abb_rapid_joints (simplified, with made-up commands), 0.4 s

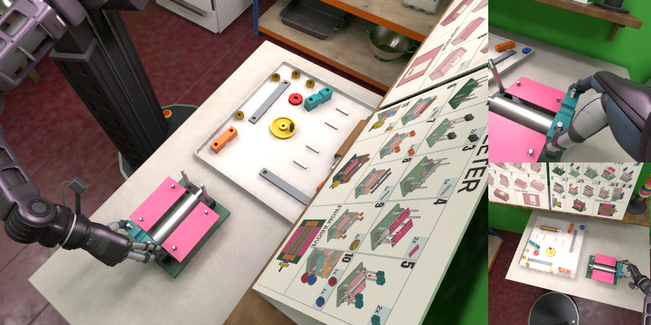R joints 107 126 -117 81 123 -47 -22, 220 -591 124, 27 40 -88, 85 -53 1, 81, tips 12 -6 104, 20 88 105, 5 86 105, -9 36 47, -18 35 43. Torso joints 671. Base. Camera 489 -757 802, -10 47 -88, 99 13 -4
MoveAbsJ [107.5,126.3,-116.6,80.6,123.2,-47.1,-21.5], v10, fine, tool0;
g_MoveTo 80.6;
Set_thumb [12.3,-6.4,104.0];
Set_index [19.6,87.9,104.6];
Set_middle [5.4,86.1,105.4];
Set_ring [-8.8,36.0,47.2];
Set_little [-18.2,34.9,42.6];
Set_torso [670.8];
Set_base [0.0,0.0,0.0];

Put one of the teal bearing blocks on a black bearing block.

MoveAbsJ [113.6,126.3,-124.4,76.9,123.7,-45.1,-26.2], v100, fine, tool0;
g_MoveTo 65.7;
Set_thumb [12.5,13.3,106.3];
Set_index [18.8,79.5,107.0];
Set_middle [5.6,76.6,105.6];
Set_ring [-8.6,35.8,47.0];
Set_little [-17.9,34.9,42.6];
Set_base [0.0,0.1,0.0];
